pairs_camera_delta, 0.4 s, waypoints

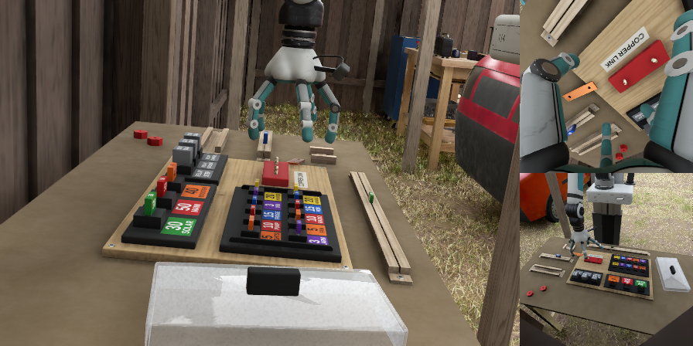R 53 -75 1097, -9 97 24, -99 -11 10, 126, tips 0 -72 147, 112 -37 129, 42 57 147, -41 57 147, -113 -37 129. Base. Camera 1153, 8 -96 -26

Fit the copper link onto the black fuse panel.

position x=+8 y=-3 z=+26 rotation rx=-0.5 ry=+1.1 rz=+0.6 grip=-28 thumb thumb_x=+0 thumb_y=+10 thumb_z=+0 index index_x=+0 index_y=+0 index_z=+0 middle middle_x=-11 middle_y=-14 middle_z=+0 ring ring_x=+11 ring_y=-14 ring_z=+0 little little_x=+0 little_y=+0 little_z=+0
